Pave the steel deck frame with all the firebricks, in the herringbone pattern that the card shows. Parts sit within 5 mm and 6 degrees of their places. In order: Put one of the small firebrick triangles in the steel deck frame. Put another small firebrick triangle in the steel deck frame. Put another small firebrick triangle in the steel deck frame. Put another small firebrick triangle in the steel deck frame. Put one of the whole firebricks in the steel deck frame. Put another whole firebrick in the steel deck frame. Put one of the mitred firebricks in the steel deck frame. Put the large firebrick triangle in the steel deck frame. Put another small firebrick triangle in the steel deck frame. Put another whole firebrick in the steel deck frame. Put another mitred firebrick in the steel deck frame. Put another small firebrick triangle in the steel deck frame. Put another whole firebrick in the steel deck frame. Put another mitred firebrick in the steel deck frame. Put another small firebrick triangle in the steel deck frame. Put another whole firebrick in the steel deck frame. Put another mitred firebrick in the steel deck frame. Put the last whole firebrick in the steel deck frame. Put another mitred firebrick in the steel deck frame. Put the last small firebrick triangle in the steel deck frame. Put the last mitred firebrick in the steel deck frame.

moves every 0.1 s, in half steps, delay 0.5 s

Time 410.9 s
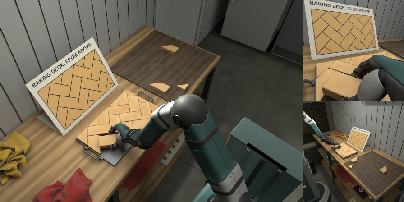C549 R461766417441581494483495598047t514515624i520577625m504577625e529648366

hold
hold
R500502500t501513498i500492499m500496499
Rt500499500i500499500m500499500
R502500500t500498500i500502500m500502500
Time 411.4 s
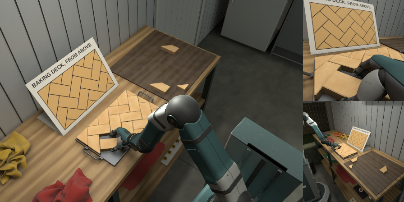C549 R461772417441580494483495598047t514515624i520577625m504577625e525652369

Rt500496500i500504500m500504500
R500500500t500496500i500506500m500507500
Rt500497500
Rt501499500i501502500m500503500
Rt501501500
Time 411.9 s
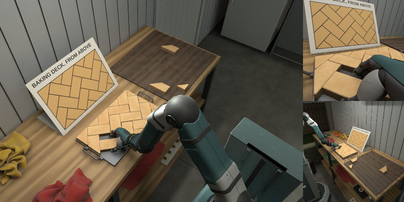C549 R461773417441581494482495598049t514513624i520577625m504577625e525653369

R500498500504498502500
R500494498511496507500m501501500
R500492496523494512500
R501490492533492517500
R501490492533492517500
R500490496525494514500
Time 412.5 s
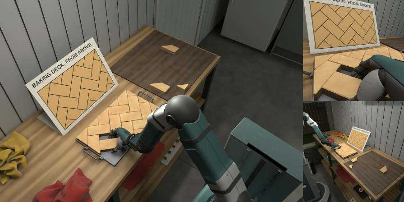C549 R461773417441581494483495598059t515509624i521583625m504583625e525653369

R498494502517498509500
R497498514508500505500
R496500524502502502500
R496500526500504500500
R496500524
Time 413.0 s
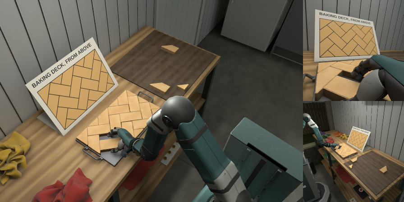C549 R461770417433574507479472594059t515510624i521583625m505584625e522656372

R496500522500504500500t500502500
R498500520
R499500516
R501500510500502500500
R501500506t499503500
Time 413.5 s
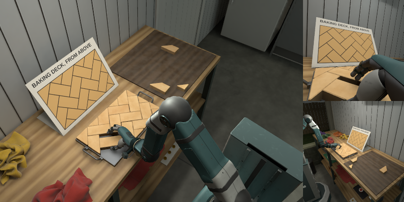C549 R460769421430570513480464591060t515509624i521583625m505584625e521659374

R502492500
R502480496t499503500
R508468497
R518460505500504500500
R527464512500506500500t500499500
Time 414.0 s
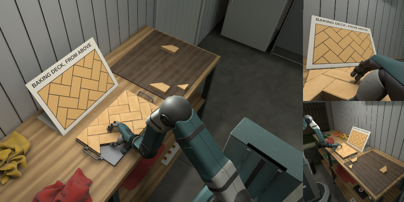C549 R460769425430570514482464592060t515509624i521583625m505584625e522660375

R533472517500508500500
R527484514
hold
hold
R500500500500500500500
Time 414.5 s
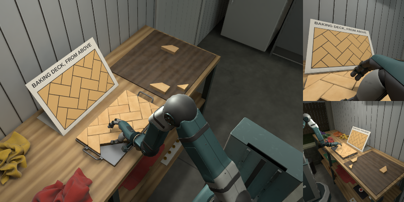C549 R462763425430570515483464592057t515511624i521583625m505584625e525655373

hold
hold
R487500511496500498500t500499500i500501500
R472500522492500497500
R455498534488500495500
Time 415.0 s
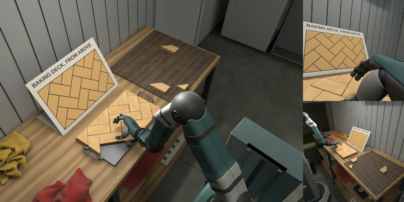C549 R467759428431570517487464592058t515510624i521583625m505584625e529651372

R440496547485500491500
R425496560481500488500
R416496567477502488500m499501500
R420496566479502488500
R433496557483502489500
R452496542487502491500
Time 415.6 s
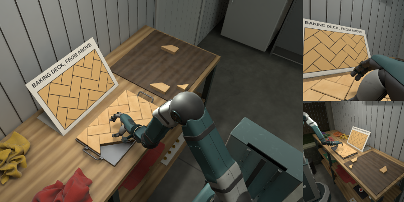C549 R462759432432573514486470594059t515510624i521584625m505584625e528652372

R467498529492502495500
R485498515496500498500
R498500506
R502498502
hold
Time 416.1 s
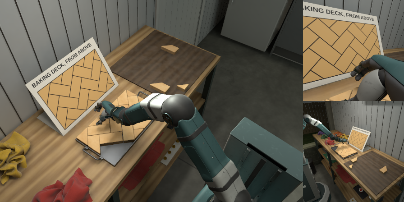C549 R441759448441580500485489598060t515510624i521584625m504585625e523659376

B500500499
B502500494
B505500484
B509500471
R500500500 B512500460
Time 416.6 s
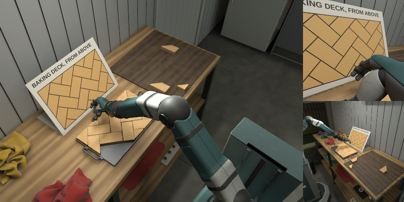C549 R437759452443582496485494599060t515510624i521584625m504585625e521662377

B515499450
B518499441
R502500502 B521499434
R500500500500500500500 B523499429
R502500500 B524498423
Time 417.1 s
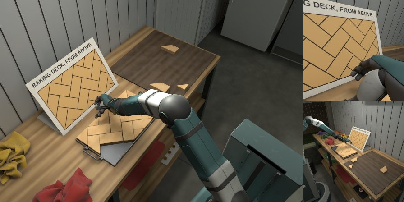C549 R442759458443582500491494599060t515510624i521584625m504585625e521662378

B524498421
B524498422
B524498423
B524498425
B522498430
